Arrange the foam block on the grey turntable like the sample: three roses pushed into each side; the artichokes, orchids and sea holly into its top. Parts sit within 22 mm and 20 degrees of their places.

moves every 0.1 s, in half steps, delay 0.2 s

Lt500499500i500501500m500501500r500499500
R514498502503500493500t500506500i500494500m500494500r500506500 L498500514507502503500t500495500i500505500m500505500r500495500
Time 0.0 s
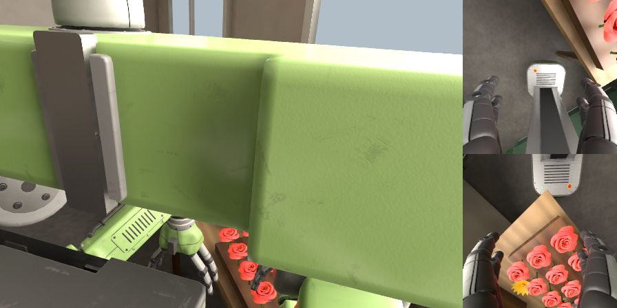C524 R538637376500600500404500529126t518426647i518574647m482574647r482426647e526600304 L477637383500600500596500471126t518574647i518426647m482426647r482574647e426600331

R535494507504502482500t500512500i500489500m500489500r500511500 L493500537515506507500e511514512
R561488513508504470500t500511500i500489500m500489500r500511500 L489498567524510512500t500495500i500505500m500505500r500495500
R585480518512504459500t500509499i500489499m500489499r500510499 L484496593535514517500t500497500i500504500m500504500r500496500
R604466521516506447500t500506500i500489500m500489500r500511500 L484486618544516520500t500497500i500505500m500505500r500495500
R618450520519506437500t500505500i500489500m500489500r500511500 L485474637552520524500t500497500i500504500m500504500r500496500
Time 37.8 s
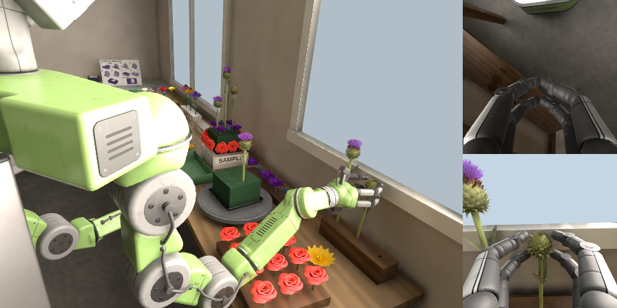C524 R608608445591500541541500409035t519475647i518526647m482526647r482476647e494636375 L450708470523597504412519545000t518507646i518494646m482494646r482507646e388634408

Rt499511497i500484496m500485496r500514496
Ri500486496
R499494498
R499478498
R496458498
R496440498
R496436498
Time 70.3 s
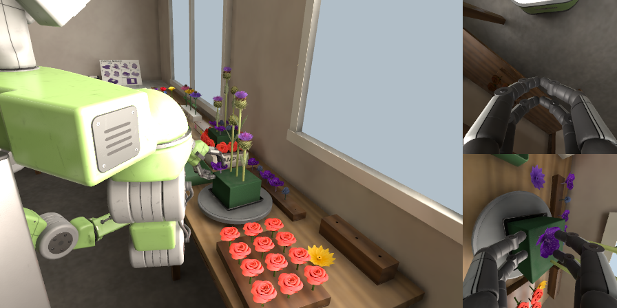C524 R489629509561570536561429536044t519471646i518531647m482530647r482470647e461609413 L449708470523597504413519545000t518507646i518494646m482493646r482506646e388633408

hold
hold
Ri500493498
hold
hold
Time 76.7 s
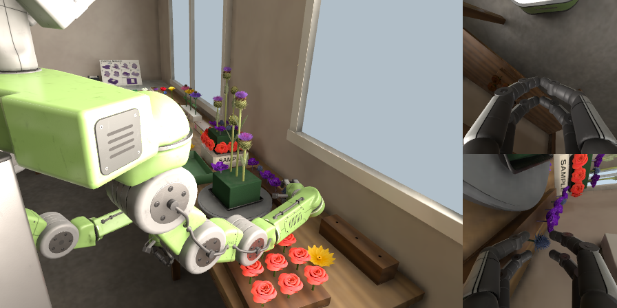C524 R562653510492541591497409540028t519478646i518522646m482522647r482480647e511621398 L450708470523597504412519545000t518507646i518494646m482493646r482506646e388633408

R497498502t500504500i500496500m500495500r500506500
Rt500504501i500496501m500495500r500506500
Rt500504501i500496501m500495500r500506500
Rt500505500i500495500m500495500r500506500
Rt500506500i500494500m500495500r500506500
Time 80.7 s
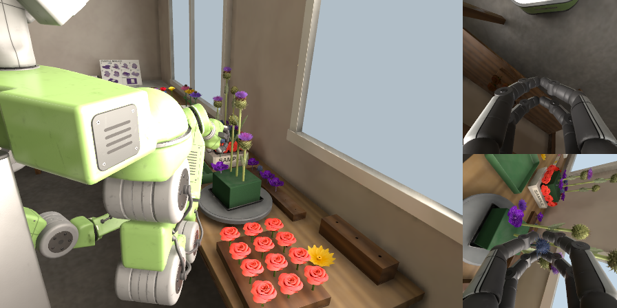C524 R494601491534546582519411542006t518490646i518512647m482509646r482494647e470627386 L449708470523597504413519545000t518507646i518494646m482493646r482506646e388632408

R518562531522512486500i499486494m499488494r499512494e497538475
R522534541i499486494m499488495r499511495e500510497 Le500508500
R519514533i499486494m499488495r499511495
R512502516
Rt501507497i499488495m499490496r499509496
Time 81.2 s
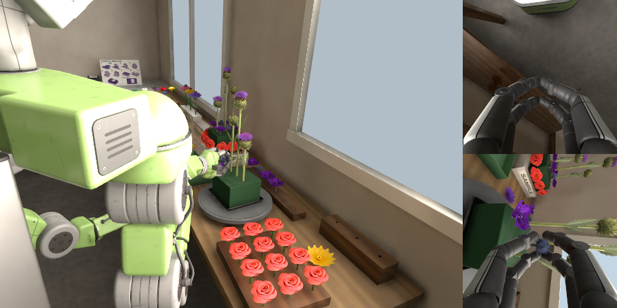C524 R498616498547527584513404524005t518491646i518512646m482509646r482494646e469636378 L450708471523597504413519545000t518507646i518494646m482493646r482506646e388633408

Rt501505498i499490496m499492497r499507497
R500498497i499490496m499492497r499507497
Rt500505498i499490496m499492497r499508497
Ri499490496m499492497r499508497
Re500510503
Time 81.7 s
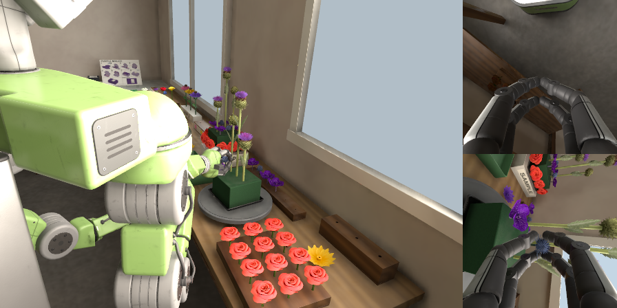C524 R499616498547528584513404524006t519490646i518512647m482509646r482494647e469636378 L449708470523597504413519545000t518507646i518494646m482493646r482506646e388633408

hold
R502504499
R508514504502502499500 Li500503498
R509522506
R504524502
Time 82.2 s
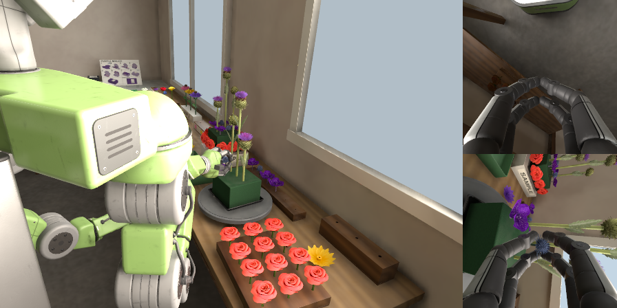C524 R500617499547527584513404524006t519490646i518512647m482509646r482494647e469637379 L449708470523597504413519545000t518507646i518494646m482493646r482506646e388633408

R502522499
R499522498
R499518498
R499516498
R500512497t500506497i499488495m499490495r499508496
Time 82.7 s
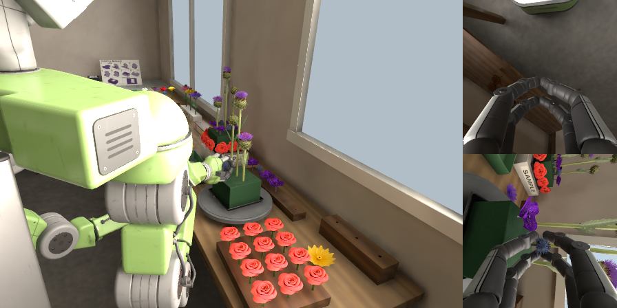C524 R500623500547526584513404523006t519491646i518512647m482509646r482494647e469638377 L449708470523597504413519545000t518507646i518494646m482493646r482506646e388633408

R499508498t500507497i499486495m499489495r499510496
Rt500508497i499485494m499487494r499511495
Ri499485494m499488494r499511495
Ri499485494r499511495
R500500497498500501500t500504498i500493497m500494497r500505497
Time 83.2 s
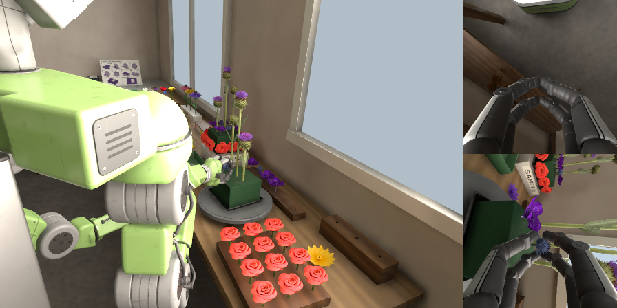C524 R500624500547526584513404523005t519491646i518512647m482509646r482495647e469639376 L449708470523597504413519545000t518507646i518494646m482493646r482506646e388633408

Rt500500499i500499500m500500501r500501500
R499500498494500505500t500499500i500501500m500501500r500499500
R498498497484500509500t500498500i500501500m500501500r500498500
R498496494473500514500t500498500i500502500m500502500r500498500 Li500504499
R496494491464500521500t500497500i500502500m500502500r500497500
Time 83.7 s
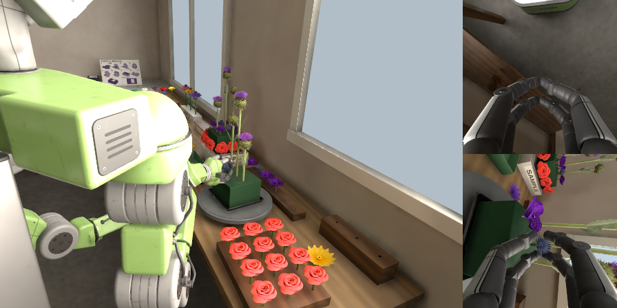C524 R500625499546536581518407531010t519489646i518515647m482512647r482493647e469637378 L449708470523597504413519545000t518507646i518494646m482493646r482506646e388633408

R493492487457500526500t500491500i500507499m500508499r500487500
R491488484453500527500t500486501i500513499m500515499r500482500
R493488483462500520500t499484501i500518498m500520499r500480500e510456562 Le501498502
R497492490481500509500i500514499m500515500
R499496496i500504500m500505500r500493500
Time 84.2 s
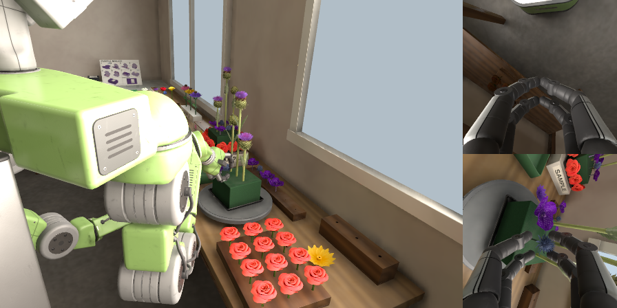C524 R498624496536568564534426559036t519475647i518528647m482525646r482477647e471626393 L449708471523597504412519545000t518507646i518494646m482493646r482506646e388633408

Ri500498501
Ri500496501
Ri500497500
hold
R500502497
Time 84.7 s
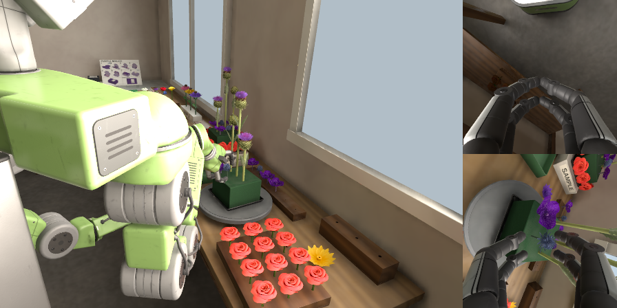C524 R498623496535570562534428561045t518470647i518531647m482531646r482470647e472626395 L449708470523597504413519545000t518507646i518494646m482493646r482506646e388633408

hold
hold
hold
R499502498486500508500
R499508498476500515500
R500512497479500512500
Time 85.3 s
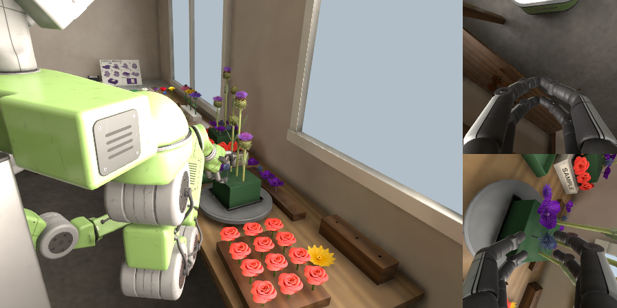C524 R498624495534573560536431563044t518470647i518530646m482531646r482470647e472624396 L449708470523597504413519545000t518507646i518494646m482493646r482506646e388633408

R499518496487500507500
R499522496m500498500
R500524497
R500522497i500497500
R500518497i500496500m500496500
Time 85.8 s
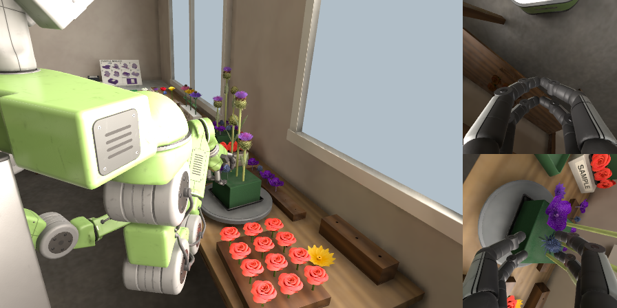C524 R498628495529580552540440570046t518470647i518532646m482533646r482470647e473621399 L449708470523597504413519545000t518507646i518494646m482493646r482506646e388633408

Rm500495500
Ri500495500
Rm500495500
Ri500496500
Ri500496500
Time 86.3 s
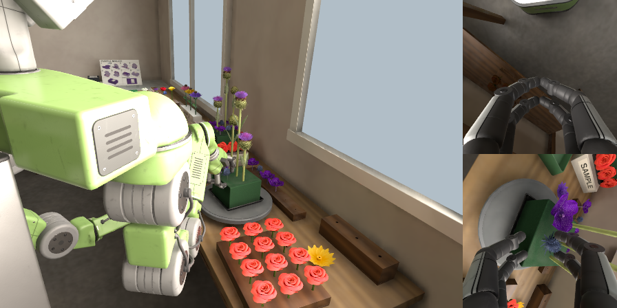C524 R498630495529580552540440570045t518470647i518531647m482531647r482470647e473622398 L449708470523597504413519545000t518507646i518494646m482493646r482506646e388633408

Rm500496500
R499492496498500501500
R497474490
R496462471495494506500i500498500
R495464442487482519500i500501500m500501500
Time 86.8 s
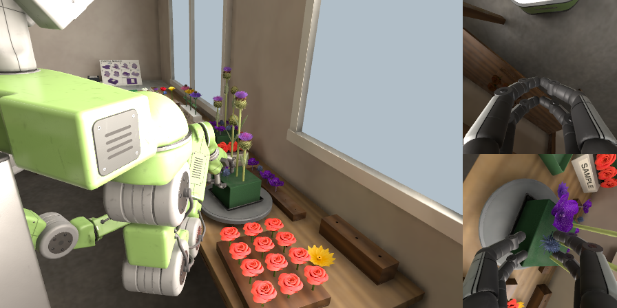C524 R498629495529581551540441570042t518470647i518528647m482528647r482470647e473621399 L449708470523597504413519545000t518507646i518494646m482493646r482506646e388633408

R524472424488474531500i500502500m500503500
R570478422498472538500i500503500
R605480436513476538500
R624482457523480528500
R631480469529482516500
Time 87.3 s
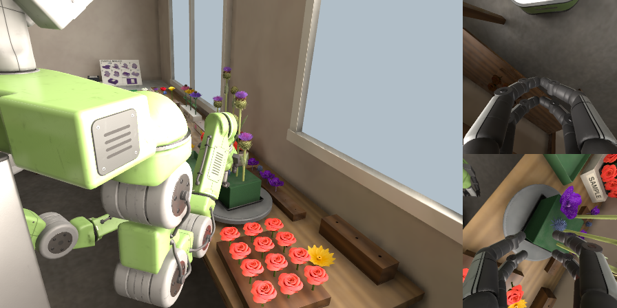C524 R505621479500586551538453580043t518470647i518529647m482530647r482470647e485616390 L449708470523597504413519545000t518507646i518494646m482493646r482506646e388633408

R628472476534480503500
R618464479536480491500
R606462480535482484500
R590466484531484482500
R571472488526488481500
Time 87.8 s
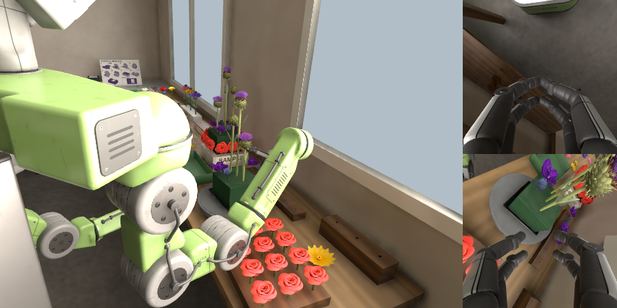C524 R539614472483568571527434570044t518470647i518530647m482530647r482470647e504615385 L450708470523597504412519545000t518507646i518494646m482493646r482506646e388633408

R544480493518492487500
R516490495
hold
hold
hold
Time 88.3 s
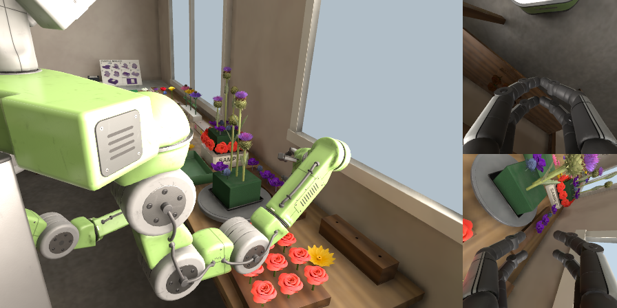C524 R553608470482557580514421559044t518470647i518530647m482530647r482470647e510614384 L450708470523597504412519545000t518507646i518494646m482493646r482506646e388633408

R497498500
B501501500
Li500503498 B506507500
B515518500
B526529500
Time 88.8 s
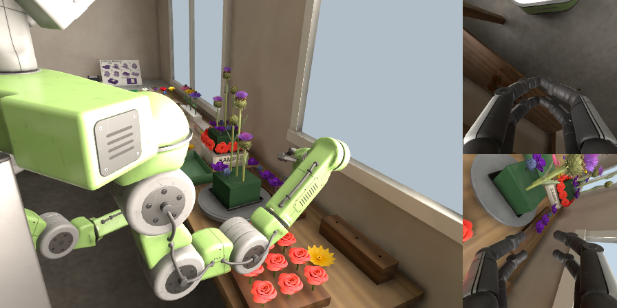C524 R553608471483557580514421559044t518470647i518530647m482530647r482470647e509614385 L449708471523597504412518545000t518507646i518494646m482493646r482506646e388633409

R489500513499500498500 B533537500
B535539500
B532536500
B524528500
B514516500
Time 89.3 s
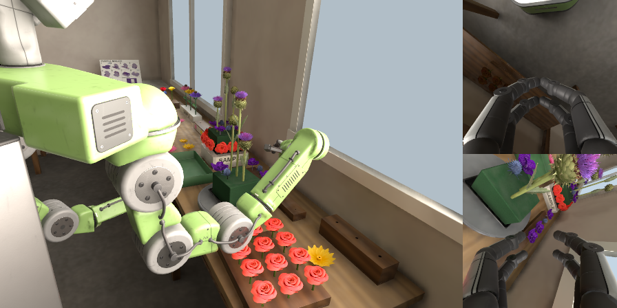C524 R542608493483557580513421560044t518470647i518530647m482530647r482470647e499614407 L439709492523597504413519544000t518507646i518494646m482493646r482506646e377633432

hold
hold
hold
hold
hold
